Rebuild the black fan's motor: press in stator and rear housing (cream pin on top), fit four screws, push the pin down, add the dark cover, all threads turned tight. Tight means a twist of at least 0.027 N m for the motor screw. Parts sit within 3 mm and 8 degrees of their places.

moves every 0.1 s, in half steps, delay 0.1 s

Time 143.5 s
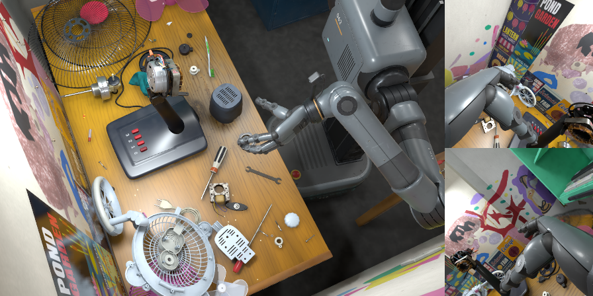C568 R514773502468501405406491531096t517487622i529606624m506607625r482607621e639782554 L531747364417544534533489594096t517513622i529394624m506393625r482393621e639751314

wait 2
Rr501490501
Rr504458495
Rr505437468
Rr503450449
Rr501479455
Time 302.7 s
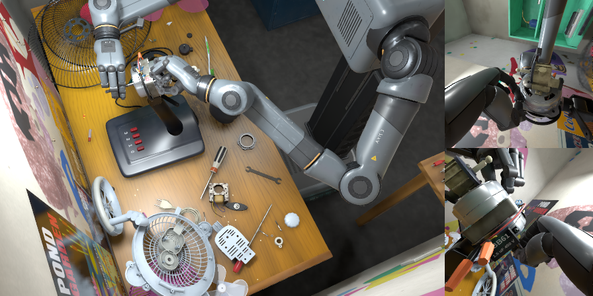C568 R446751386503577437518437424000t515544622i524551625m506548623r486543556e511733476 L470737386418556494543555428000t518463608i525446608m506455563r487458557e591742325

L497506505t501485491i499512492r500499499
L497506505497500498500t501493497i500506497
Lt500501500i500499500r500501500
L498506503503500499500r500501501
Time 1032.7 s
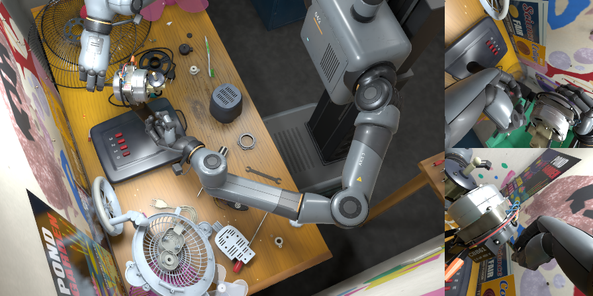C568 R432746390475595480497478402001t516536623i524554624m506553624r486543556e503735481 L469762376450467580556417501005t518469608i525439609m506456575r487459567e592759313

L506498494454462530500
L505498496455462531500
L504496498456462534500e490414497
L502496497456462534500
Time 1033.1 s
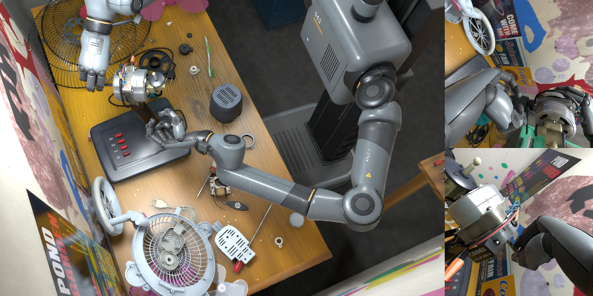C568 R432746390475595480497478402001t516536623i524554624m506553624r486543556e503735481 L469762375435479573568441543005t518469608i525439609m506456575r487459567e593745311

L500496496457462532500
L501498498457460532500
L496500502458458535500
L492498509459458536500
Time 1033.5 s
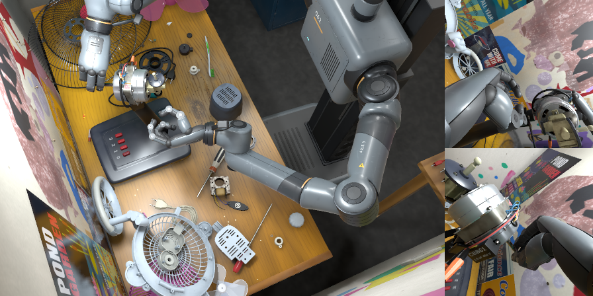C568 R432746390475595480497478402001t516536623i524554624m506553624r486543556e503735481 L469761374421482559562478576005t518469608i525439609m506456575r487459567e585741314

L487496513464458536500
L482496517467456536500
L476494525471452536500
L471492532476450532500
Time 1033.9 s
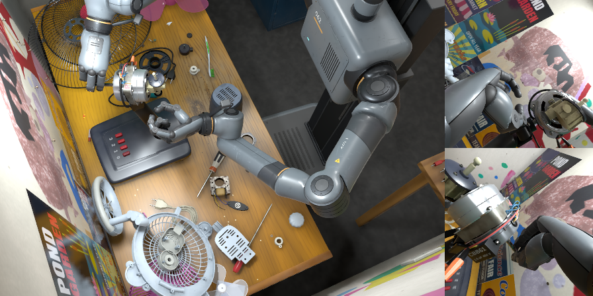C568 R432746390475595480497478402001t516536623i524554624m506553624r486543556e503735481 L465760377412471538535513593005t518469608i525439609m506456575r487459567e569751323

L472490527486466515500
L476490516497484501500
L488492504
hold
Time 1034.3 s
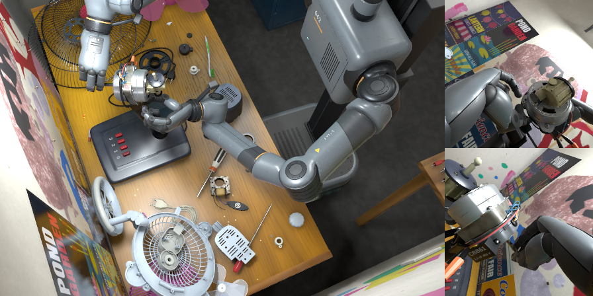C568 R432746390475595480497478402001t516536623i524554624m506553624r486543556e503735481 L460758381409468525519521596005t518469608i525439609m506456575r487459567e560755331

L500500500500500500500
hold
hold
hold
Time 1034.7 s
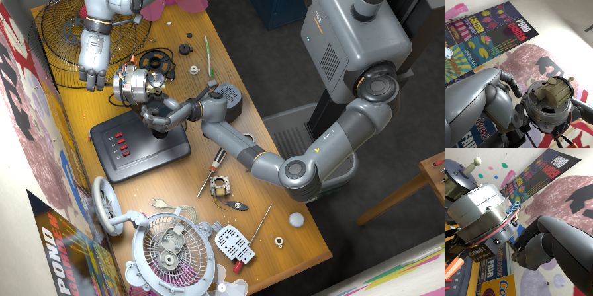C568 R432746390475595480497478402001t516536623i524554624m506553624r486543556e503735481 L460758381409468525519521596005t518469608i525439609m506456575r487459567e560755331

hold
L496494500502494504500
L491490499504490505500
L489492503504492505500
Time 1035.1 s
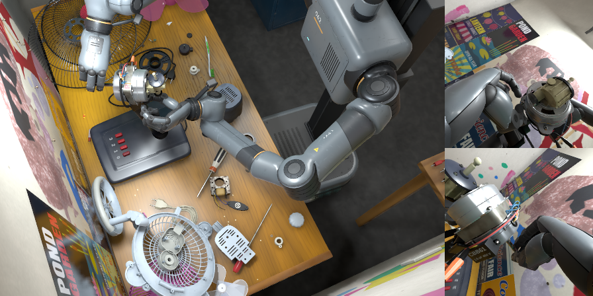C568 R432746390475595480497478402001t516536623i524554624m506553624r486543556e503735481 L459757381408466521515520597005t518469608i525439609m506456575r487459567e559756333

L491494504
L493496503
hold
L497498501
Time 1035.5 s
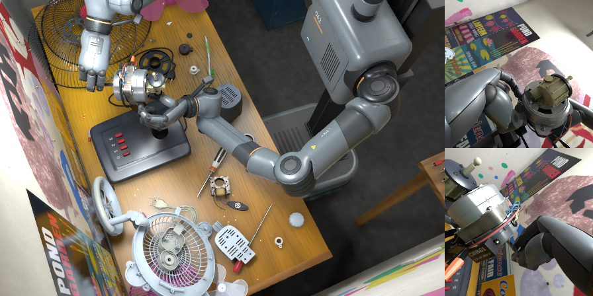C568 R432746390475595480497478402001t516536623i524554624m506553624r486543556e503735481 L458756381409464519513519597005t518469608i525439608m506456575r487459567e557757335

hold
Lt499500500
Li500500501
hold
